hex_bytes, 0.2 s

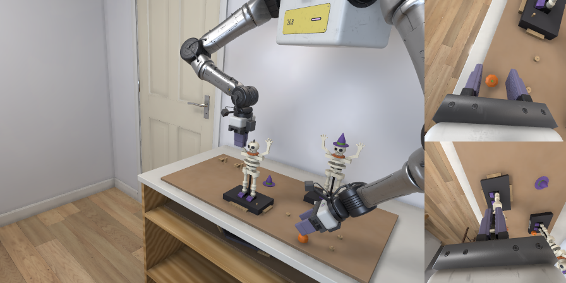R 122 331 992, -1 100 0, 66 0 75, 6. L 304 493 732, -62 70 35, 49 0 87, 47. Base. Camera 1366, 2 32 95, 100 -5 0

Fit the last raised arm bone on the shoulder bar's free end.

800800800800800800D4E8008008008008008007F7800800800
